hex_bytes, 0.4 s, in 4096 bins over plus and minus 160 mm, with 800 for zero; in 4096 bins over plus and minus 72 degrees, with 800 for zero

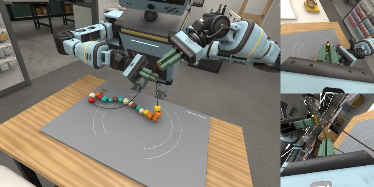R 87 271 518, 75 -1 -66, -50 64 -58, 4. L 98 201 483, -75 60 -27, -49 -24 84, 12. Base. Camera 475, 6 56 83, 99 -11 0

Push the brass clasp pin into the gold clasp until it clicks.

800800800800800800FF085288B95A800800800FFF800800800
